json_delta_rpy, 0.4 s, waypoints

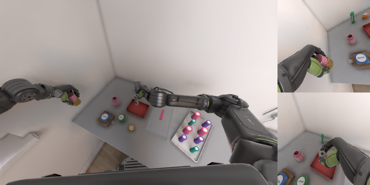R 464 -14 178, 19 55 -81, 94 -34 -1, 22, tips 15 28 124, 24 65 125, 6 66 125, -10 43 56, -22 42 51. L 433 348 209, 1 0 -100, -99 17 -1, 39, tips 16 -19 124, 21 -73 125, 5 -73 125, -13 -67 121, -27 -69 109. Base. Head -3 50. Camera 99 -3 638, 65 -4 -76, -6 -100 0

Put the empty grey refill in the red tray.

{"right": {"position": {"x": -4.7, "y": -11.1, "z": -40.9}, "rotation": {"roll": -0.1, "pitch": 0.1, "yaw": -0.9}, "grip": 0.07, "thumb": {"thumb_x": 1.0, "thumb_y": 10.0, "thumb_z": -3.0}, "index": {"index_x": -1.0, "index_y": -7.0, "index_z": -2.0}, "middle": {"middle_x": 0.0, "middle_y": -3.0, "middle_z": -1.0}, "ring": {"ring_x": -0.2, "ring_y": 0.2, "ring_z": -0.4}, "little": {"little_x": 0.4, "little_y": 0.0, "little_z": 0.0}}, "left": {"position": {"x": 0.5, "y": 0.6, "z": -0.2}, "grip": 0.25, "thumb": {"thumb_x": 2.2, "thumb_y": -36.5, "thumb_z": -12.0}, "index": {"index_x": -1.4, "index_y": 25.4, "index_z": -7.1}, "middle": {"middle_x": 0.9, "middle_y": 15.1, "middle_z": -5.0}, "ring": {"ring_x": 0.0, "ring_y": 0.2, "ring_z": -0.1}, "little": {"little_x": 0.1, "little_y": 0.2, "little_z": 0.0}}, "head": {"pan": 0.2, "tilt": 0.0}}
